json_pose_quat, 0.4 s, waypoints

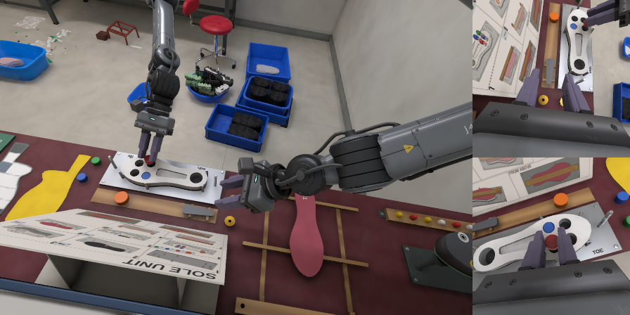R 479 28 80, 61 42 -67, 56 -83 -1, 24. L 408 290 167, 44 -54 -72, -78 -62 0, 40. Base. Camera 580 458 646, -44 -39 -81, -76 64 10
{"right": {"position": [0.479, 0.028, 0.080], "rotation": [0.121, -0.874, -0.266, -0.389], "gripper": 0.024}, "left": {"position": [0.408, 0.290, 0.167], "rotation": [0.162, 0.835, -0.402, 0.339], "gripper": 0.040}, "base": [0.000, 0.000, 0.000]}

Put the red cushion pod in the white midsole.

{"right": {"position": [0.479, 0.026, 0.078], "rotation": [0.120, -0.874, -0.266, -0.389], "gripper": 0.000}, "left": {"rotation": [0.161, 0.835, -0.403, 0.338]}}
